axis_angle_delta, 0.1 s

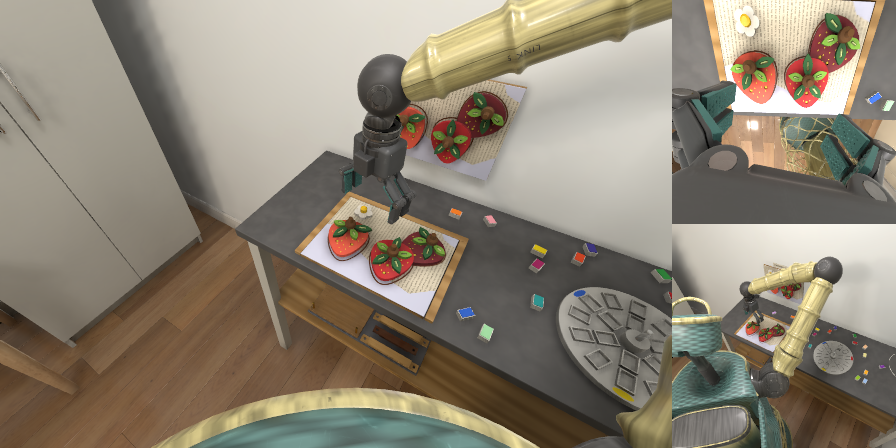R 585 -152 191, 0 -1 -100, -81 -58 0, 112. Base. Head -8 46. Camera 130 -12 612, 69 -10 -72, -14 -99 0

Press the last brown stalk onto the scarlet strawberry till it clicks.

done
